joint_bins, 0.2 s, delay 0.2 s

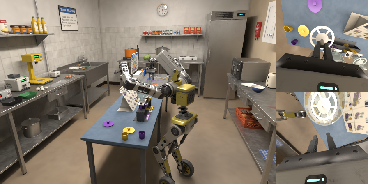R joints 128 30 -106 89 -57 95 129, 440 -130 352, 0 0 -100, 96 27 0, 30. L joints 131 58 -102 94 113 -112 -113, 405 321 376, 0 0 -100, 50 -87 0, 13. Torso joints 368. Base. Camera -827 1453 875, 65 -69 -32, -73 -68 -2

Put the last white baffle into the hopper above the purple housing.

128 128 128 129 128 128 128 69 133 107 136 136 146 133 152 0 129 128 128 128
